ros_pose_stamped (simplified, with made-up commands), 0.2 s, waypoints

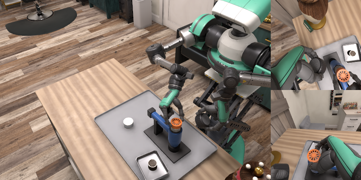R 542 104 199, 9 63 -77, 99 -15 0, 27, tips 15 17 124, 15 73 125, 7 45 63, -10 43 56, -22 42 51. L 466 188 227, 28 -58 -76, 8 -78 63, 52, tips 15 -13 124, 23 -79 125, 6 -81 126, -10 -43 56, -22 -42 51. Base. Camera 1016 555 957, -40 -63 -66, -81 58 -6
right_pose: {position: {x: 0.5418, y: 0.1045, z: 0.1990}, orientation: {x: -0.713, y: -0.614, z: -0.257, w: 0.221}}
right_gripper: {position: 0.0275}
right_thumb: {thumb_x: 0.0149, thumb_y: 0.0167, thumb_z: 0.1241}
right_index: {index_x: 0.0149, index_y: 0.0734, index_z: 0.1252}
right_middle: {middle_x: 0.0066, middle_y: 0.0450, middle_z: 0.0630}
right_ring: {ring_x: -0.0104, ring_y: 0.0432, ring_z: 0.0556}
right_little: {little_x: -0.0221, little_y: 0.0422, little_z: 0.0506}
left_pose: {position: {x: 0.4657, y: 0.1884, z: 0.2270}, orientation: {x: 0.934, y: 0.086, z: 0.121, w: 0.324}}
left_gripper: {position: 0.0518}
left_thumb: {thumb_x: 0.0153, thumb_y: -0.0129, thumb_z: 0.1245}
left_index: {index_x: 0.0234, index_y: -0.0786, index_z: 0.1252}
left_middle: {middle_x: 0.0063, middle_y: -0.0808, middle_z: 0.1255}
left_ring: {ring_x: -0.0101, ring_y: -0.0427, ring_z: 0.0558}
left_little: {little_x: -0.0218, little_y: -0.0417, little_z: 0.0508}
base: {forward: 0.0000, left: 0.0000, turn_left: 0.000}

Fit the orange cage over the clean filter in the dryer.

right_pose: {position: {x: 0.5422, y: 0.1036, z: 0.1944}, orientation: {x: -0.713, y: -0.614, z: -0.257, w: 0.221}}
right_gripper: {position: 0.0120}
right_thumb: {thumb_x: 0.0169, thumb_y: 0.0373, thumb_z: 0.1199}
right_index: {index_x: 0.0174, index_y: 0.0534, index_z: 0.1203}
right_middle: {middle_x: 0.0066, middle_y: 0.0443, middle_z: 0.0628}
right_ring: {ring_x: -0.0102, ring_y: 0.0426, ring_z: 0.0559}
right_little: {little_x: -0.0217, little_y: 0.0422, little_z: 0.0505}
left_pose: {position: {x: 0.4656, y: 0.1881, z: 0.2272}, orientation: {x: 0.934, y: 0.086, z: 0.121, w: 0.324}}
left_gripper: {position: 0.0370}
left_thumb: {thumb_x: 0.0166, thumb_y: -0.0350, thumb_z: 0.1213}
left_index: {index_x: 0.0221, index_y: -0.0677, index_z: 0.1234}
left_middle: {middle_x: 0.0065, middle_y: -0.0699, middle_z: 0.1235}
left_ring: {ring_x: -0.0103, ring_y: -0.0429, ring_z: 0.0555}
left_little: {little_x: -0.0214, little_y: -0.0415, little_z: 0.0513}
base: {forward: -0.0001, left: -0.0001, turn_left: 0.000}
